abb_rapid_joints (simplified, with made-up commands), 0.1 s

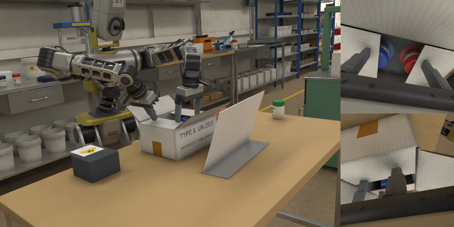R joints 105 26 -115 82 -44 58 -66, 484 -28 141, -12 51 -85, -97 -24 0, 0. L joints 101 7 -114 46 -58 89 48, 553 84 135, -17 -4 -98, 24 -97 0, 110. Torso joints 349. Base. Camera 1532 -648 455, -81 54 -24, 57 82 -7
T_ROB_R: MoveAbsJ [105.2,26.5,-114.5,81.9,-43.6,58.3,-65.5], v10, fine, tool0;
T_ROB_R: g_MoveTo 0.0;
T_ROB_L: MoveAbsJ [101.3,7.1,-114.4,46.1,-58.3,88.7,47.9], v10, fine, tool0;
T_ROB_L: g_MoveTo 110.0;
Set_torso [349.3];
Set_base [0.0,0.0,0.0];

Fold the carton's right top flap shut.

T_ROB_R: MoveAbsJ [108.1,26.2,-112.9,82.7,-42.8,61.5,-64.3], v150, fine, tool0;
T_ROB_L: MoveAbsJ [100.9,7.1,-114.4,46.0,-58.4,88.3,47.8], v30, fine, tool0;
